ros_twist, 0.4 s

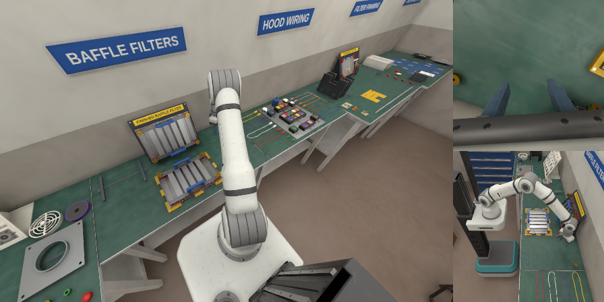R 637 -260 99, -1 1 -100, -50 87 2, 58. Base. Camera -13 107 769, 53 -36 -77, -56 -83 0

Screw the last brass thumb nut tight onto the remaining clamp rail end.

twist: {linear: {x: 0.117, y: -0.203, z: -0.009}, angular: {x: 0.00, y: -0.02, z: 0.66}}
gripper: {position: 0.058}
cmd_vel: {linear: {x: 0.000, y: 0.000}, angular: {z: 0.000}}
